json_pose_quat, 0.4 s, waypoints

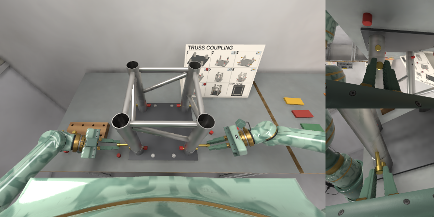R 279 -207 94, -7 87 -49, 99 -1 -17, 15. L 281 202 94, 9 -87 -48, 98 0 18, 14. Base. Head 0 57. Camera 118 0 637, 54 0 -84, 0 -100 0
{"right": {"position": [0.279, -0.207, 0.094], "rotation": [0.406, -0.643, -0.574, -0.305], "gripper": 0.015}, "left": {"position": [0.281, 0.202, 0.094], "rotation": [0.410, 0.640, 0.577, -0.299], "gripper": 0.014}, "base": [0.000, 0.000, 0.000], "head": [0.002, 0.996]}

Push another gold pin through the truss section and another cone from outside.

{"right": {"position": [0.279, -0.182, 0.094], "gripper": 0.000}, "left": {"position": [0.281, 0.176, 0.094], "rotation": [0.415, 0.638, 0.577, -0.295], "gripper": 0.000}, "base": [0.000, 0.000, -0.001], "head": [0.010, 0.991]}
